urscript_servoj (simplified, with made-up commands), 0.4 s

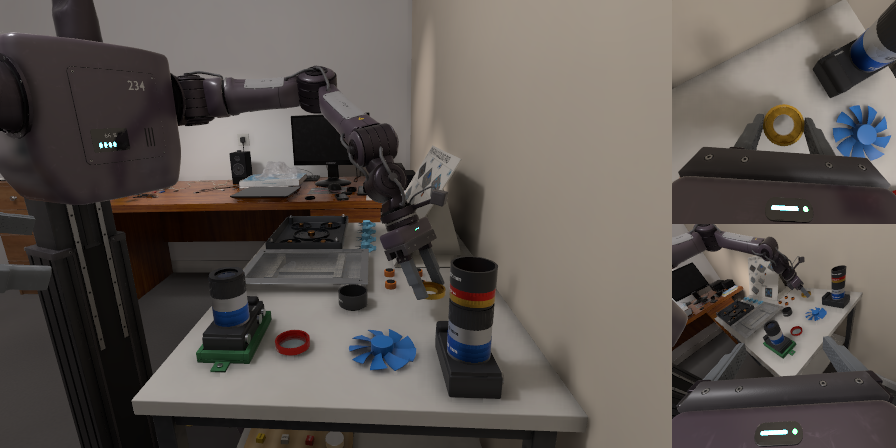R joints -40 61 53 117 -72 46 -130, 372 -291 1055, 27 89 -35, 90 -36 -22, 110. L joints 95 34 -120 79 -42 -6 -56, 659 181 860, 44 -10 -89, -22 -97 0, 57. Torso joints 718. Base. Camera 807 -462 1166, -45 85 -27, 89 45 -4
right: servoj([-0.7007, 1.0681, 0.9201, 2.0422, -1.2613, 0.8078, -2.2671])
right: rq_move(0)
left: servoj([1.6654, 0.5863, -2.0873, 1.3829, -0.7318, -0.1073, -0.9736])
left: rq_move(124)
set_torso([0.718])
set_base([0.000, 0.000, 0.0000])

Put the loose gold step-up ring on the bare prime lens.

right: servoj([-0.7002, 1.0695, 0.9182, 2.0414, -1.2596, 0.8070, -2.2662])
left: servoj([1.7806, 0.6354, -2.0429, 1.7040, -0.8774, -0.2138, -0.7843])
left: rq_move(135)
set_base([0.000, 0.000, 0.0001])
